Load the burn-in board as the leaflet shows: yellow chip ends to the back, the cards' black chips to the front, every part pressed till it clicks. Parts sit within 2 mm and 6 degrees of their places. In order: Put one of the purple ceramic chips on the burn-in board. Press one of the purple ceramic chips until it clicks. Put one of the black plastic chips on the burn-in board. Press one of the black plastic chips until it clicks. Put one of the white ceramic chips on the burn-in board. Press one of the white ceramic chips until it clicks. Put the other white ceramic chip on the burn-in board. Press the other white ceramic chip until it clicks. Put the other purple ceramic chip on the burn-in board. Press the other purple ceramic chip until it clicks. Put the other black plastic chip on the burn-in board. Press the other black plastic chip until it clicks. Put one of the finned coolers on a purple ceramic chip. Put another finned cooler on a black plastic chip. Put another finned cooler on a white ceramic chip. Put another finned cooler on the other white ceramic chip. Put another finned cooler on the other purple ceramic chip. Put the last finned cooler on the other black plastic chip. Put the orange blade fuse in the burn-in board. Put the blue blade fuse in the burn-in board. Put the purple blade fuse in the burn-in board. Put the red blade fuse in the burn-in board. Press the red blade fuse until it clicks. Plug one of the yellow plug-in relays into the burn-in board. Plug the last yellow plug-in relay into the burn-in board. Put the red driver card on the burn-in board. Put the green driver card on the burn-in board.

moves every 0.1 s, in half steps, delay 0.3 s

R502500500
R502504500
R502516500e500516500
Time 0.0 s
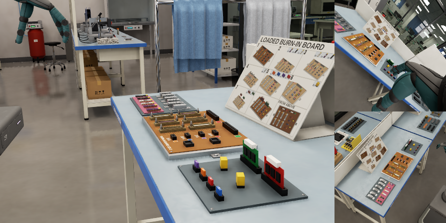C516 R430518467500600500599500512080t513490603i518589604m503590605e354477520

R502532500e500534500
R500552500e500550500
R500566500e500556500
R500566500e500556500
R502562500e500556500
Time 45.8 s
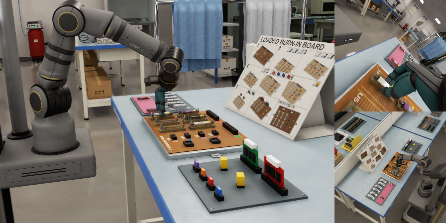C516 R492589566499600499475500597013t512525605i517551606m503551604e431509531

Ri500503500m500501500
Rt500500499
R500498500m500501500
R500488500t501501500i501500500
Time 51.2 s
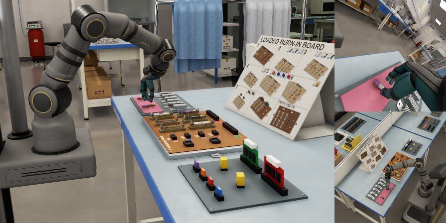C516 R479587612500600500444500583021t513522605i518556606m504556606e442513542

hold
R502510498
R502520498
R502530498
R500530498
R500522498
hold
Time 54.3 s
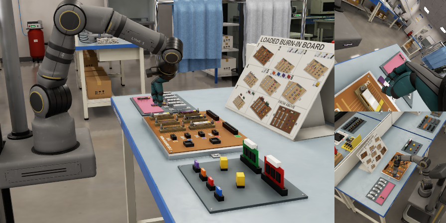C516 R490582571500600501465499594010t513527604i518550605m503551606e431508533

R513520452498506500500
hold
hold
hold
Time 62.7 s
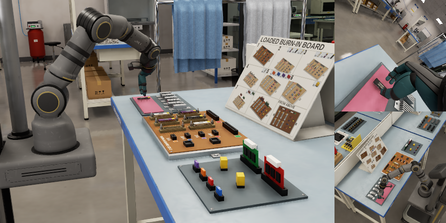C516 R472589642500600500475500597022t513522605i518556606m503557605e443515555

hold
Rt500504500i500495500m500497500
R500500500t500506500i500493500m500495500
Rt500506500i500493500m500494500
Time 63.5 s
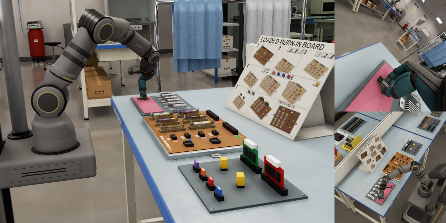C516 R472593642500600500475500597013t513526605i518551606m503552606e445516555

Rt502519494i499488496m501497498
R502496496t502519494m501495498
R504476488i499488496
R508456474i499488495
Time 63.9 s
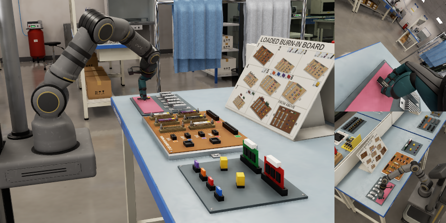C516 R472593642500600500475500597012t512526605i518549606m503551605e445516555

R517444438i499487495
R524446404
R532462373
R536476359
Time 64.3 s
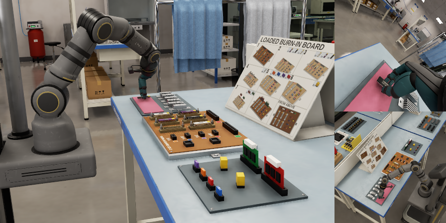C516 R473590641500600500476500597010t512527605i518549606m504551605e444515554

R536490351500500502500
R537496349
R538498349
R538500349
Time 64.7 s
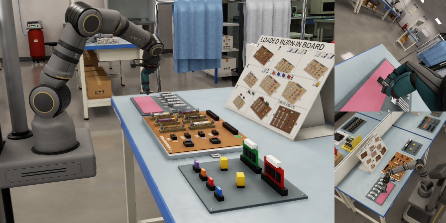C516 R477583624501600500476500597010t512527605i518549606m504551605e436510545

R538500349
R538500349
R538500349
R538500349e505508460
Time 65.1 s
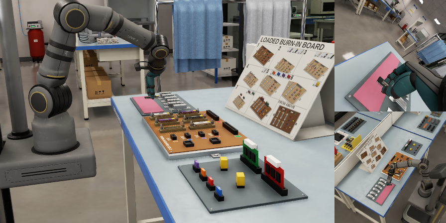C516 R483583601500600501476500597010t512527605i518549606m504551605e429507540

R538500349
R538500349
R538500349t504518494
R538502351
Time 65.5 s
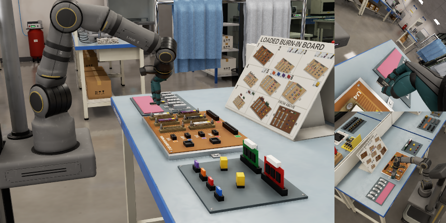C516 R489583578500600501476499597010t512527605i518549606m504551605e428507536

R538506353
R536510361
R528518386
R521522416
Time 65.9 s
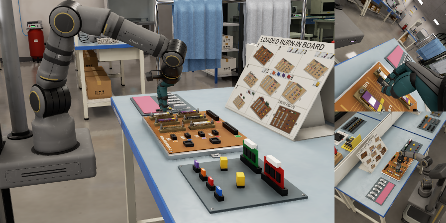C516 R495583554500600501476499597010t513527605i518549606m504551605e431510528

R511518452
R506510476
R504504492
hold
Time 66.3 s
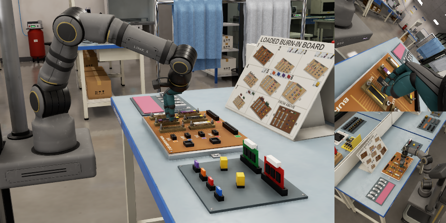C516 R500585534500600501476499597010t513527605i518549606m504550605e435515520

hold
hold
hold
hold
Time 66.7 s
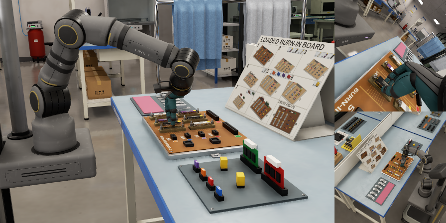C516 R500586531500600500476500597010t513527605i518549606m504550605e437516518

R500498502
hold
hold
R500500502
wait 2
Rt501518494
R500502500
R500506500502502502500
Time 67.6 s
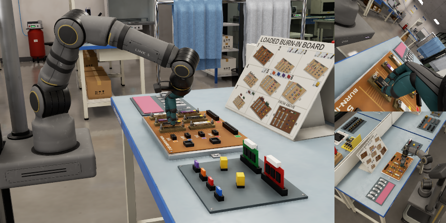C516 R500586532500600500476500597010t513527605i518549606m504550605e436516518

R500510500
R502514500
R502512500
hold
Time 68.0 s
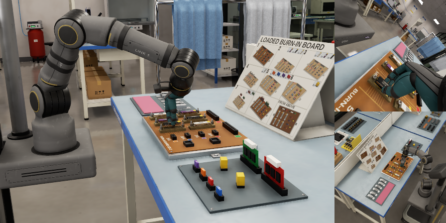C516 R500587532499600500476499597010t513527605i518549606m504550605e436516518

hold
R500502500
hold
hold
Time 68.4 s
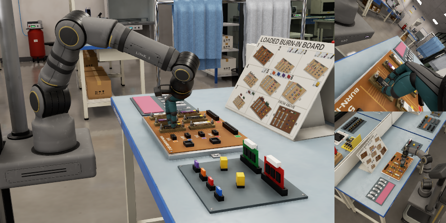C516 R500588532499600501477499597010t513527605i518549606m504550605e437517518

Rt502514496i500491497m500497499
Rt501505499i500497499m500499500
Rt500499500i500501500m500501500
Rt500499500i499501500m500502500
Rt500499500i500502500m500503500
Rt500498500i500503500m500503501
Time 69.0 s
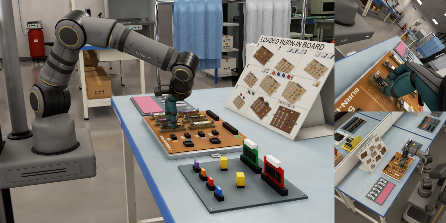C516 R500588532499600501477499597011t513526605i518550606m504550605e437517518

Rt500496499i500507499m500505500
Rt500496499m500503500
Ri500504500
Rt500501500i500501500
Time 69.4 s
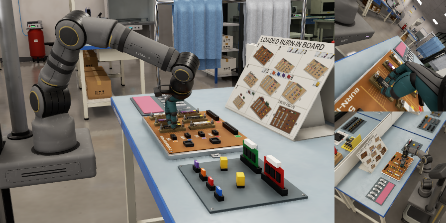C516 R500589532499600501477499597016t513524605i518552606m504553605e437517518

R500498500i500499500
R500488500
R502480498
R504480482
R503488468
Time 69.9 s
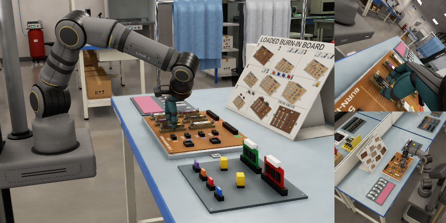C516 R500589532499600501477499597021t513522604i518557605m504556605e437517518

R503502468
R502512478
R502520492
R500520498
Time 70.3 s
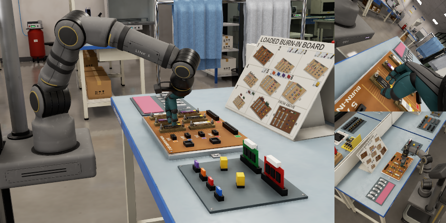C516 R501586529499600501477499597021t513522605i517556605m504556605e437517517

R502522498
Rm499501501
hold
Rm499502501
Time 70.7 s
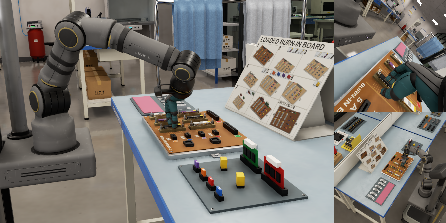C516 R501587528499600502476498597020t513522605i517556605m504555605e438517516

Ri501501501m500503501
Rm500503502
R502512496
R502498496m500504502
R500484506t500496500i501506502m499509502
R500468522i501506501m499509501
R497460556
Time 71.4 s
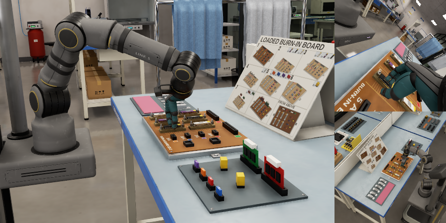C516 R501587528499600502476498597020t513522605i518556605m504555605e438518516

R496464592i499501499m500500499
R494478620500502500500i499499499m501497499
R494488638
R494496644
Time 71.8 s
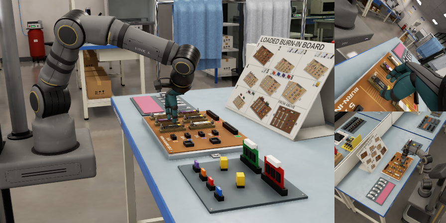C516 R501583532499600501477499597031t513519605i519562606m503564606e436516518

R494498646
R494500646500500500500
R492500648
R492500648
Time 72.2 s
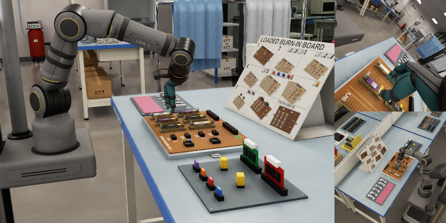C516 R500581553499600501477499597029t513519605i518560605m504561605e434512525

R492500648
R494498646
R494498646
R494498646500502498500
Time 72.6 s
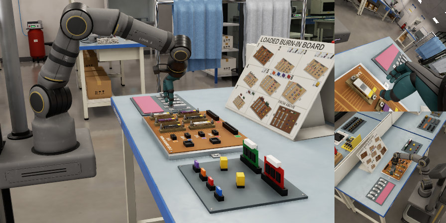C516 R498581576499600500477500597029t513519605i518560605m504561605e436511531

R492500646
R494500646
R494500646
R494500646502500498500
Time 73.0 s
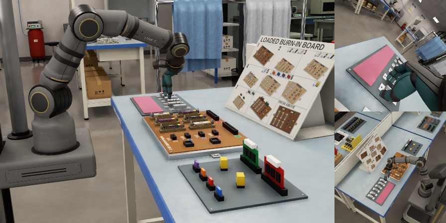C516 R497581600499600500478500597029t513519605i518560605m504561605e440513537

R494500646
R494500646
R494498646
R496504644
